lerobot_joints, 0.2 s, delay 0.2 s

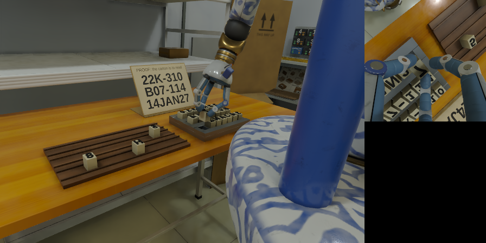R joints -24 36 -9 113 41 47 -80, 411 206 91, -23 34 -91, 47 86 20, 25, tips 0 -23 146, 13 8 143, -19 11 146. Torso joints 519. Base. Camera -266 293 315, 93 -3 -37, -2 -100 5
{"j1.pos": -24.0, "j2.pos": 36.4, "j3.pos": -9.2, "j4.pos": 113.1, "j5.pos": 40.8, "j6.pos": 46.5, "j7.pos": -80.1, "grip.pos": 17, "thumb_x.pos": 0.0, "thumb_y.pos": -23.2, "thumb_z.pos": 146.0, "index_x.pos": 13.5, "index_y.pos": 7.8, "index_z.pos": 143.3, "middle_x.pos": -19.2, "middle_y.pos": 11.4, "middle_z.pos": 145.9, "t1.pos": 519.1, "forward.pos": 0.0, "left.pos": 0.0, "turn_left.pos": 0.0}

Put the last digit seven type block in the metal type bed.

{"j1.pos": -23.2, "j2.pos": 38.9, "j3.pos": -8.1, "j4.pos": 113.0, "j5.pos": 42.0, "j6.pos": 44.3, "j7.pos": -81.8, "grip.pos": 7, "thumb_x.pos": 0.0, "thumb_y.pos": -17.9, "thumb_z.pos": 144.1, "index_x.pos": 13.5, "index_y.pos": 7.7, "index_z.pos": 143.5, "middle_x.pos": -14.3, "middle_y.pos": 4.9, "middle_z.pos": 142.9, "t1.pos": 519.1, "forward.pos": 0.0, "left.pos": 0.0, "turn_left.pos": 0.0}
